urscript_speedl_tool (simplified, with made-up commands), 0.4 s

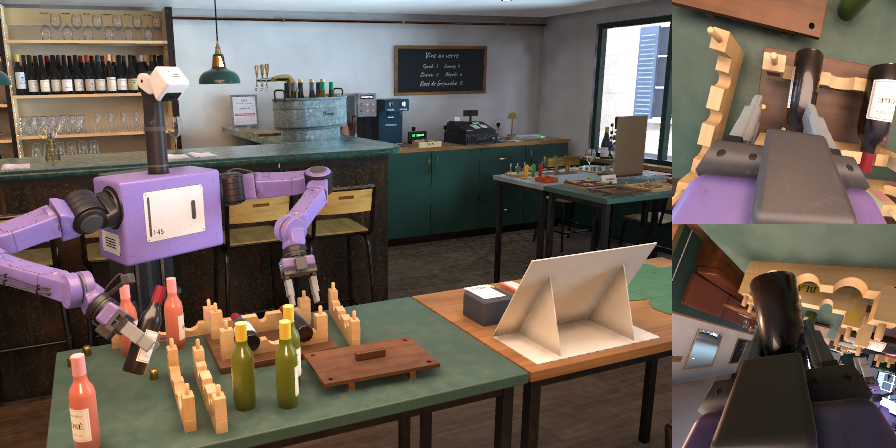R -430 564 1297, 79 58 -19, -13 46 88, 54. L -99 589 1641, 19 87 -46, -94 2 -35, 60. Base. Camera 1507, 0 22 98, 100 2 0

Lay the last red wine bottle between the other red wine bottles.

right: speedl(in_tool([-0.142, 0.035, 0.123, -0.16, 0.35, -0.86]), a=5)
right: rq_move(137)
left: speedl(in_tool([-0.025, -0.128, -0.023, -0.03, -0.52, 0.10]), a=5)
left: rq_move(93)
set_base([0.000, 0.000, 0.000])
